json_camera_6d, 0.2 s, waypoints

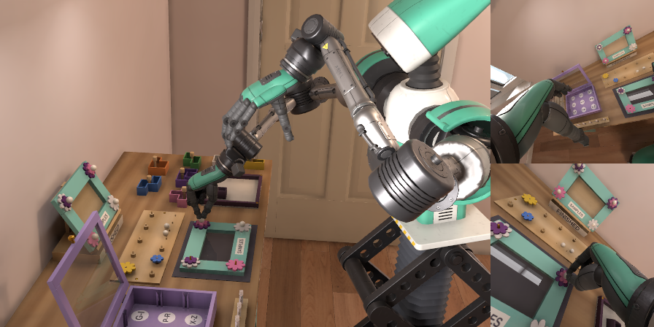R -115 130 1581, -7 91 40, -100 -6 -4, 0, tips 13 40 124, 17 50 125, 6 44 68, -10 41 61, -21 40 55. L 26 -52 1163, -3 91 41, 99 -4 15, 96, tips 15 12 123, 21 -106 124, 4 -106 125, -13 -107 122, -28 -104 102. Camera 1617, 2 -91 -41
{"right": {"position": [-0.115, 0.130, 1.581], "rotation": [0.011, 0.402, -0.916, -0.997, -0.060, -0.038], "gripper": 0.000, "thumb": [0.013, 0.040, 0.124], "index": [0.017, 0.050, 0.125], "middle": [0.006, 0.044, 0.068], "ring": [-0.010, 0.041, 0.061], "little": [-0.021, 0.040, 0.055]}, "left": {"position": [0.026, -0.052, 1.163], "rotation": [-0.151, -0.411, 0.899, 0.988, -0.037, 0.149], "gripper": 0.096, "thumb": [0.015, 0.012, 0.123], "index": [0.021, -0.106, 0.124], "middle": [0.004, -0.106, 0.125], "ring": [-0.013, -0.107, 0.122], "little": [-0.028, -0.104, 0.102]}}

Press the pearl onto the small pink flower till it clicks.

{"right": {"position": [-0.114, 0.134, 1.585], "rotation": [0.010, 0.406, -0.914, -0.998, -0.047, -0.032], "gripper": 0.000, "thumb": [0.015, 0.044, 0.123], "index": [0.017, 0.046, 0.124], "middle": [0.006, 0.044, 0.069], "ring": [-0.010, 0.041, 0.061], "little": [-0.021, 0.039, 0.056]}, "left": {"position": [0.023, -0.052, 1.164], "rotation": [-0.151, -0.411, 0.899, 0.988, -0.039, 0.148], "gripper": 0.096, "thumb": [0.015, 0.012, 0.123], "index": [0.021, -0.106, 0.124], "middle": [0.004, -0.106, 0.125], "ring": [-0.013, -0.107, 0.122], "little": [-0.028, -0.104, 0.102]}}
